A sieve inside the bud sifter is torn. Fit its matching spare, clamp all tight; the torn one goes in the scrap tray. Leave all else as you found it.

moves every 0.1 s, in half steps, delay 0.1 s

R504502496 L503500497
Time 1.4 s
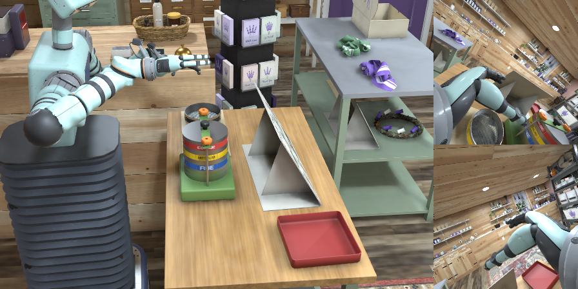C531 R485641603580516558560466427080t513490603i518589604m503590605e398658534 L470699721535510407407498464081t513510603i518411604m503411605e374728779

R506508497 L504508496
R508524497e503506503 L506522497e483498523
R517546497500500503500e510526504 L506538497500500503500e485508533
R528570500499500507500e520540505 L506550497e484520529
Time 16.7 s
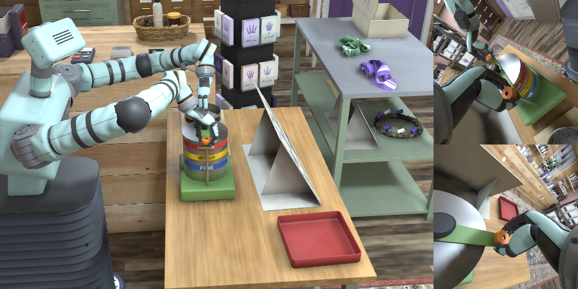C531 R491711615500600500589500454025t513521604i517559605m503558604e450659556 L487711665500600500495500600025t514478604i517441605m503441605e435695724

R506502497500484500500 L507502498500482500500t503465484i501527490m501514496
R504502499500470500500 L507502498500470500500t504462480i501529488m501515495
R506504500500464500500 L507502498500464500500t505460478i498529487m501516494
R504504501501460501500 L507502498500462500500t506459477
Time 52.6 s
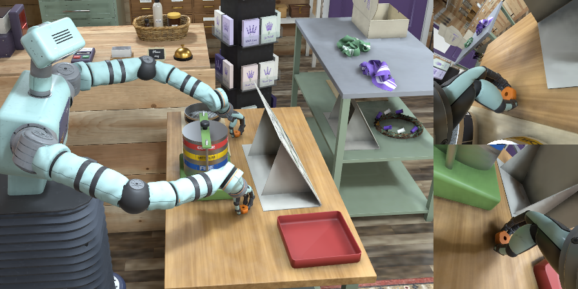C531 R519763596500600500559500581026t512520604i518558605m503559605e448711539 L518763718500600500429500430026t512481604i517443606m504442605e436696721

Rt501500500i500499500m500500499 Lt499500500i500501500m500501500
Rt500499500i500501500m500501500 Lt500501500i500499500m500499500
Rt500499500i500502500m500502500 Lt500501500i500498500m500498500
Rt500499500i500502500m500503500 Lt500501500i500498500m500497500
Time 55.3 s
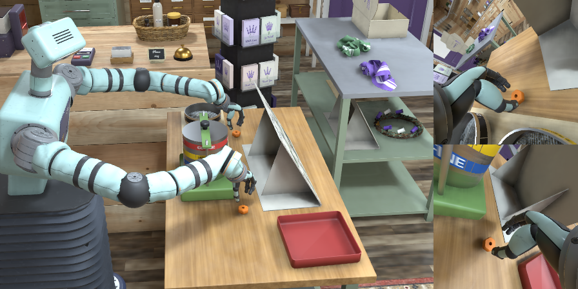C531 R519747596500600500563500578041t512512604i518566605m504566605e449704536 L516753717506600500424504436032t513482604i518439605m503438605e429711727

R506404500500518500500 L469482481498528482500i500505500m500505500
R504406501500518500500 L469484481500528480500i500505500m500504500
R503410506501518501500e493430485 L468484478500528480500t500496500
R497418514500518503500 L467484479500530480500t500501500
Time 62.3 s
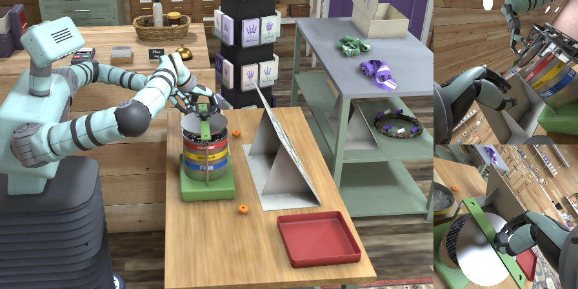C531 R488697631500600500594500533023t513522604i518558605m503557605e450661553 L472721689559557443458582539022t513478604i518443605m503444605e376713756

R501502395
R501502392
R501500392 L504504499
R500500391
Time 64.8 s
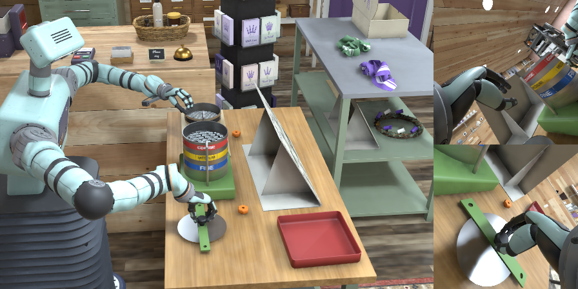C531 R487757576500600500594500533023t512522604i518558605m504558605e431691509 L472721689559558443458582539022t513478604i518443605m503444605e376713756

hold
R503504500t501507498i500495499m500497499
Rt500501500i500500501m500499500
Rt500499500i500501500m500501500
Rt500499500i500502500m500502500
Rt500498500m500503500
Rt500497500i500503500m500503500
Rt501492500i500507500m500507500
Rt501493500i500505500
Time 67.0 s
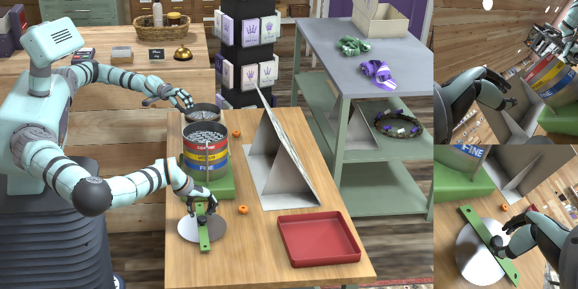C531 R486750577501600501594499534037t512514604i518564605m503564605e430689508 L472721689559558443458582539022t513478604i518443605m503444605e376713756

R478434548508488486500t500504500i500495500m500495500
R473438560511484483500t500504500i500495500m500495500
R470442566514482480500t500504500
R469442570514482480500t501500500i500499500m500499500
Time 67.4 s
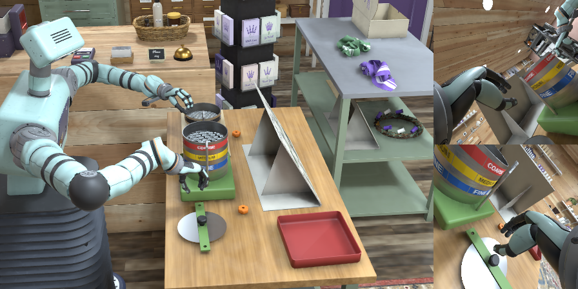C531 R481735589512599508589485543026t512519604i518557605m503558605e429684508 L472721689559557443458582539022t513478604i518443605m503444605e376713756

R469442570514482480500t501505499i500496499m500498499
R470444568512480479500t500501500i499500500m500499500e507484507
R469446570512480479500t500503500i500498500m500498500e513484513
R472446570514482480500t500508498i500495499m500497499
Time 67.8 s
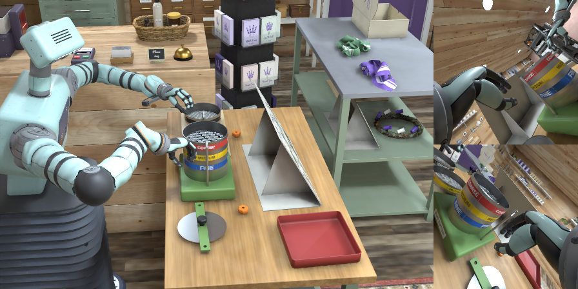C531 R474721605527594520578467553021t513522604i518555605m503556605e432683511 L472721689559558443458582539022t513478604i518443605m503444605e376713756

R476448568514482480500t500500501i500501500m500501500
R493462565511486483500
R515480562508490489500t500496501
R529494550506494494500
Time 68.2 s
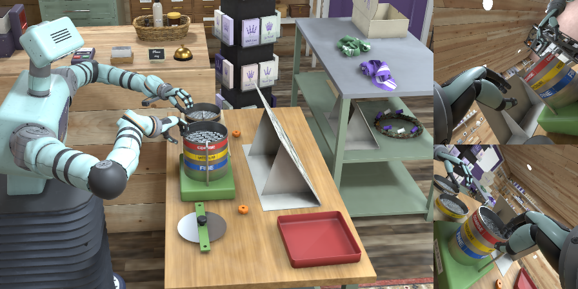C531 R470710621536588531566452558020t513523605i518556605m503557605e438683518 L472721689559558443458582539022t513478604i518443605m503444605e376713756

R532504533
R524506518
R511504505
hold
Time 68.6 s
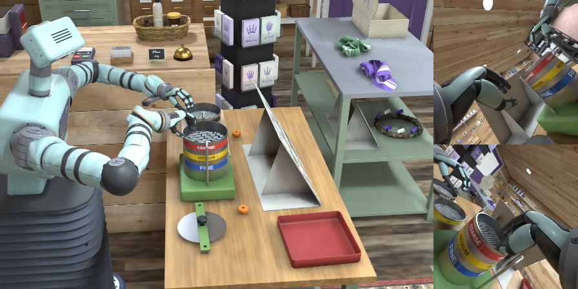C531 R475710628537587533564450558022t513522604i518556605m503557605e444686525 L472721689559558443458582539022t513478604i518443605m503444605e376713756

hold
R504504499
hold
R504506499
R504514499
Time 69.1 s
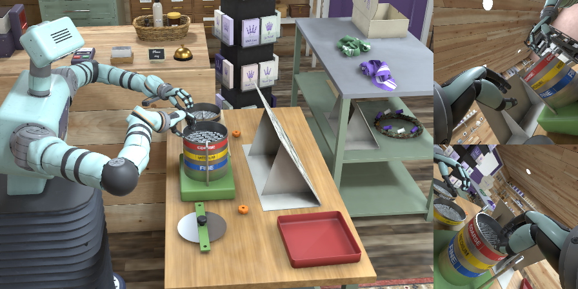C531 R475710627537587533564450558022t513522604i518556605m503557605e444686525 L472721689559558443458582539022t513478604i518443605m503444605e376713756

R501524499
R501534499
R503542497e499514496
R503542497
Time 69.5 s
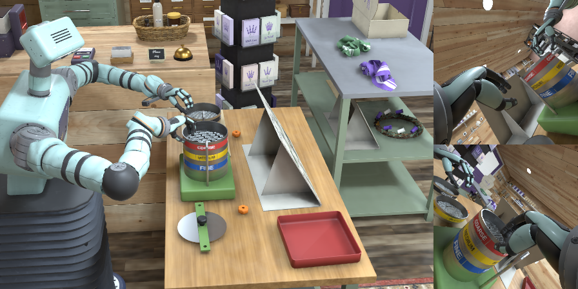C531 R475716627537587533564450558022t513522604i518556605m503557605e444690525 L472721689559557443458582539022t513478604i518443605m503444605e376713756

R504536499
R504526499
R504518499
R503510500
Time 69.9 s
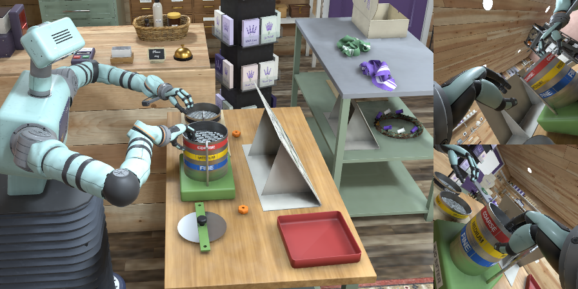C531 R475722627537587533564450558022t513522604i518556605m503557605e444694525 L472721689559558443458582539022t513478604i518443605m503444605e376713756

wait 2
R504504499t500503500i500498500m500497500
Rt500505500i500496500m500495500
Rt500505500i500496500m500495500
Rt500505500i500495500m500495500
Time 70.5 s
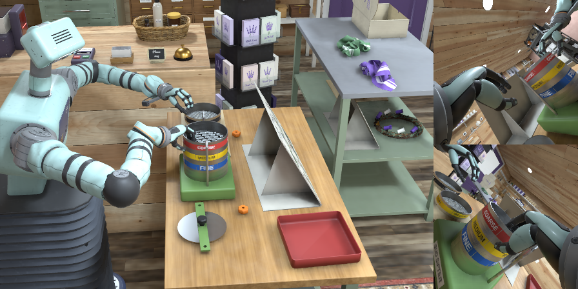C531 R475723627537587533564450558017t513524604i518555605m503554605e444695525 L472721689559557443458582539022t513478604i518443605m503444605e376713756

Rt500504500i500495500m500495500
Rt500504500i500495500m500495500
Rt500504500i500498500m500495500
Rt499505500i500501500m500499500
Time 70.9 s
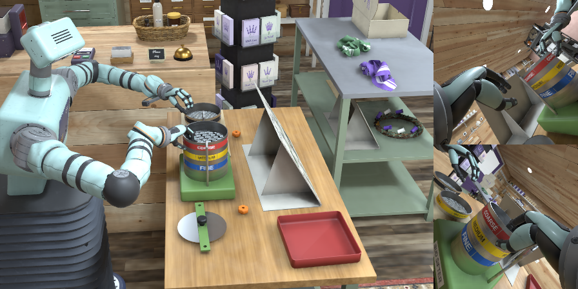C531 R475723627537587533564450558007t513530605i518550606m503549606e444695525 L472721689559557443458582539022t513478604i518443605m503444605e376713756

Rt499505500
Rt500501500i500498500m500498499
Rt501505498i500493498m500495498
Rt501511495i500489496m500493497
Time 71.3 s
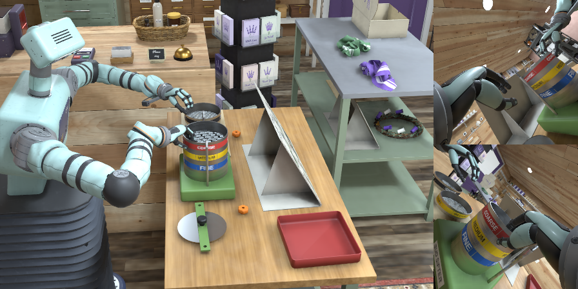C531 R475723627537587533564450558003t513533605i518550606m503548606e444695525 L472721689559557443458582539022t513478604i518443605m503444605e376713756

Rt502516493i499489495m500493496
R503504497500498500500i499492497m501494497
R503502497
R504498499m501494497
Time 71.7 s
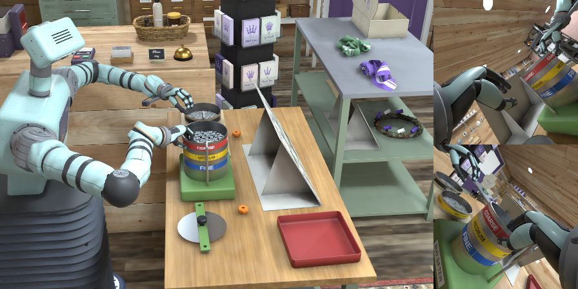C531 R475723627537587533564450559000t513534604i517546604m503546605e444695525 L472721689559557443458582539022t513478604i518443605m503444605e376713756

R504492499i500492497
R503482500
R503470500
R504460499
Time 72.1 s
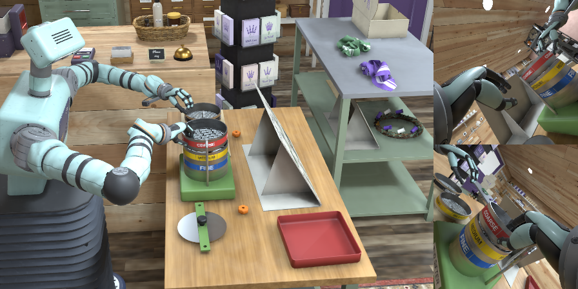C531 R475719627537587533564450559000t513534604i518546604m504546605e444693525 L472721689559557443458582539022t513478604i518443605m503444605e376713756

R503454497
R501460499
R504472499
R504488499
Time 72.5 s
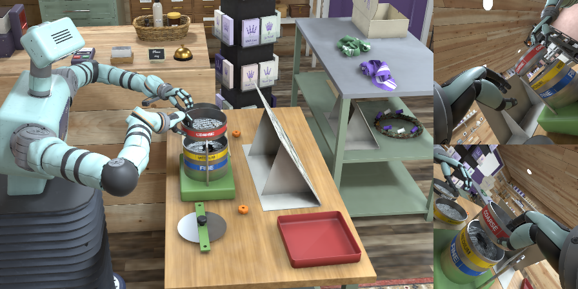C531 R474710627537587533564450559000t513534604i518546604m504546605e444686524 L472721689559557443458582539022t513478604i518443605m503444605e376713756

R504498499
hold
hold
R506490497
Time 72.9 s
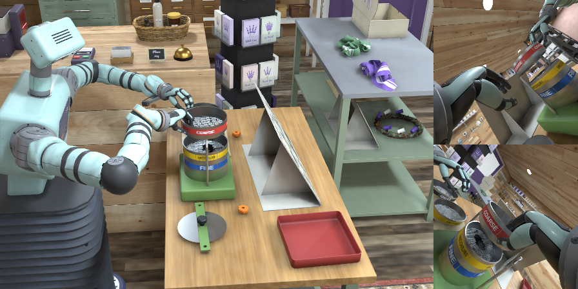C531 R475709627537587533564450559000t513534604i518546604m504546605e444685524 L472721689559557443458582539022t513478604i518443605m503444605e376713756

R508476491
R514470474500500503500
R519470452
R526480427e441462437
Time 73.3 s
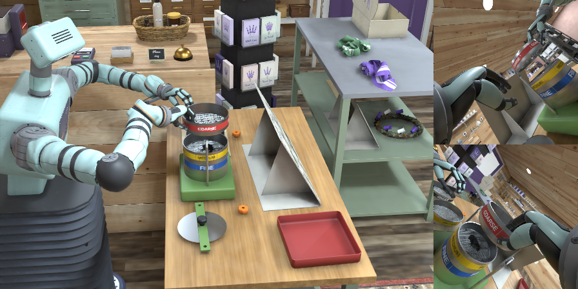C531 R476703623536587533565451559000t513534604i518546604m504546605e442681522 L472721689559557443458582539022t513478604i518443605m503444605e376713756

R531494408
R534500399
R534502399
R532502400
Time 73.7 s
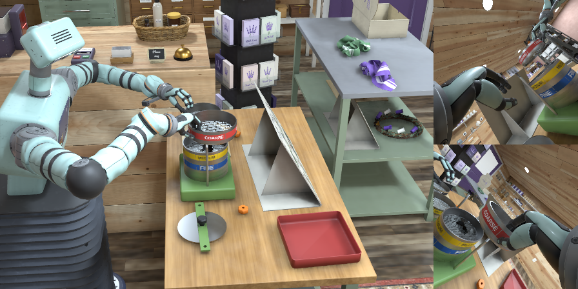C531 R482702603536587533565451559000t513534604i518546604m504546605e429676509 L472721689559557443458582539022t513478604i518443605m503444605e376713756

R534502399
R534504399499500501500
R534502399
R535500398
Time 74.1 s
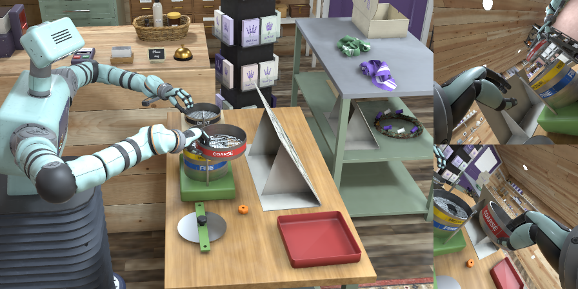C531 R489702581535588533565452559000t513534604i518546604m504546605e414673500 L472721689559557443458582539022t513478604i518443605m503444605e376713756

R535500398
R534502396
R532502398
R532500400
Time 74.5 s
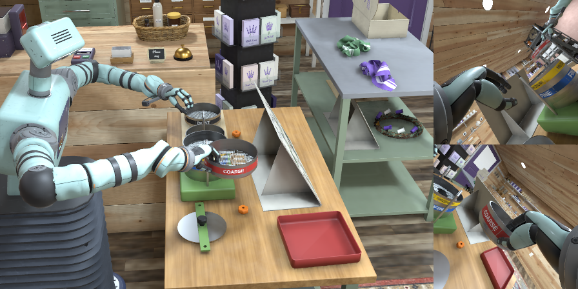C531 R496702558535588533565452559000t513534604i518546604m504546605e406673497 L472721689559558443458582539022t513478604i518443605m503444605e376713756

R532502403
R534506407
R532512415
R526534433500502497500t503515494i499493498m500493497
